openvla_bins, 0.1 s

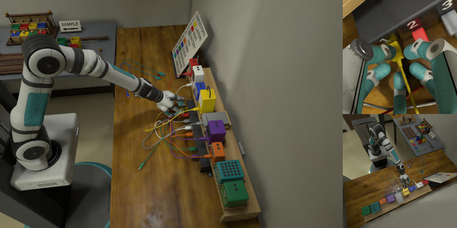R 42 -28 1146, 66 33 67, -72 55 43, 28, tips 0 -22 146, 21 -7 145, 13 18 146, -13 18 145, -20 -7 145. Base. Camera 906, 1 -63 -78

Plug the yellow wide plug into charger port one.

128 128 128 128 128 128 55 128 127 128 128 128 128 129 129 128 127 129 128 128 128 128 128 128 128
